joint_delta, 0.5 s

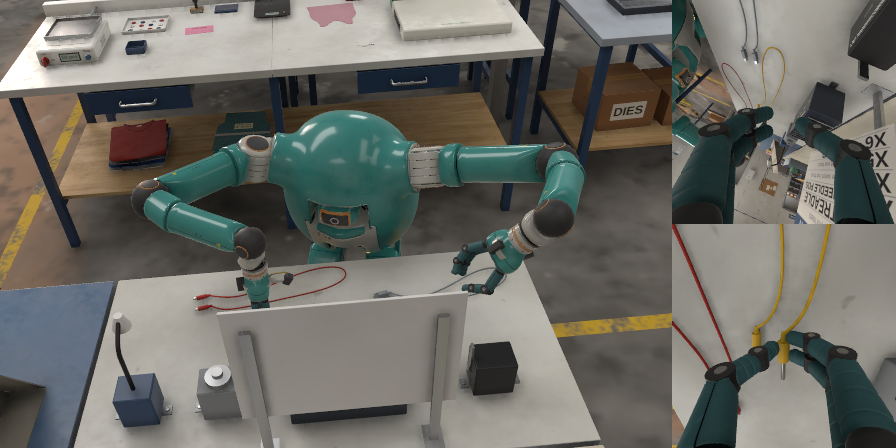R joints 118 64 -77 112 98 -87 55, 478 -125 56, 1 1 -100, 94 33 1, 7, tips 0 -13 145, 12 10 147, -12 12 146. L joints 151 103 -107 87 -34 91 47, 476 338 248, 0 -64 -76, 87 38 -32, 24, tips 0 21 145, 12 -20 146, -12 -20 146. Torso joints 347. Base. Camera 1460 306 1207, -75 -18 -64, -19 98 -5

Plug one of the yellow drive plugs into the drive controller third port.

R533365525444510464218493t500508497i500494498m500494498 L497500498501500498497501t500500500i500500500m500500500 T501
